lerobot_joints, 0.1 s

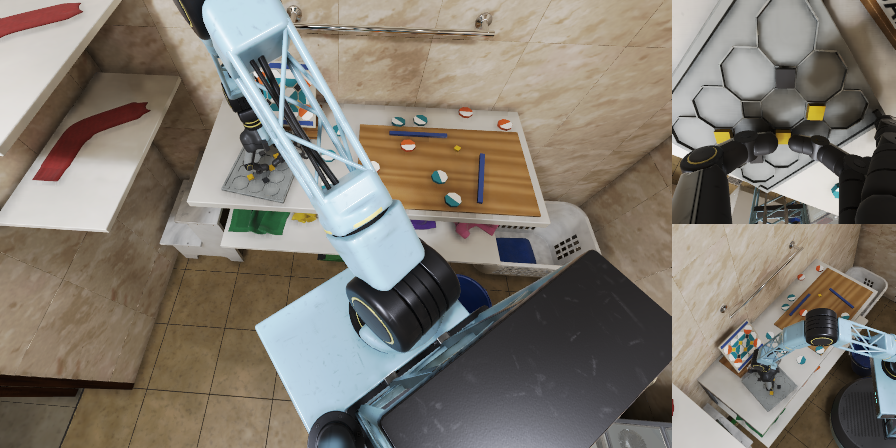R joints -8 47 -12 104 10 38 85, 680 -19 23, -13 -5 -99, -5 -100 5, 12, tips 0 -20 158, 30 118 163, 0 15 160, -30 117 163. Torso joints 540. Camera -5 168 853, 40 -26 -88, -55 -84 0
{"j1.pos": -8.4, "j2.pos": 46.8, "j3.pos": -11.9, "j4.pos": 103.9, "j5.pos": 9.7, "j6.pos": 38.1, "j7.pos": 84.6, "grip.pos": 8, "thumb_x.pos": 0.0, "thumb_y.pos": -19.5, "thumb_z.pos": 157.7, "index_x.pos": 30.3, "index_y.pos": 117.9, "index_z.pos": 162.5, "middle_x.pos": 0.0, "middle_y.pos": 15.4, "middle_z.pos": 160.2, "ring_x.pos": -30.3, "ring_y.pos": 117.4, "ring_z.pos": 162.8, "t1.pos": 539.7}

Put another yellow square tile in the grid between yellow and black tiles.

{"j1.pos": -8.4, "j2.pos": 46.8, "j3.pos": -11.9, "j4.pos": 103.9, "j5.pos": 9.7, "j6.pos": 38.0, "j7.pos": 84.7, "grip.pos": 5, "thumb_x.pos": 0.0, "thumb_y.pos": -18.3, "thumb_z.pos": 156.9, "index_x.pos": 30.3, "index_y.pos": 118.0, "index_z.pos": 162.4, "middle_x.pos": 0.0, "middle_y.pos": 13.8, "middle_z.pos": 159.6, "ring_x.pos": -30.3, "ring_y.pos": 116.9, "ring_z.pos": 162.6, "t1.pos": 539.7}
